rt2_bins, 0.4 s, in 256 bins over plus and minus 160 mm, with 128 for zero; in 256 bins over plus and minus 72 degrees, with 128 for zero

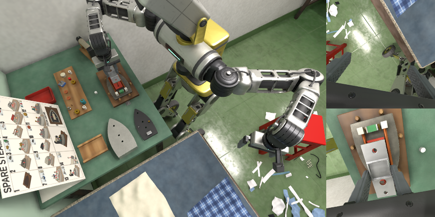R 334 -213 109, 0 0 -100, 99 -13 0, 39. L 90 479 147, 0 0 -100, 57 -82 0, 110. Base. Camera 463 395 863, -25 -35 -90, -79 61 -1

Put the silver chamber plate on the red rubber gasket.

0 128 128 122 128 128 128 254 128 128 128 128 128 128 0 128 128 128
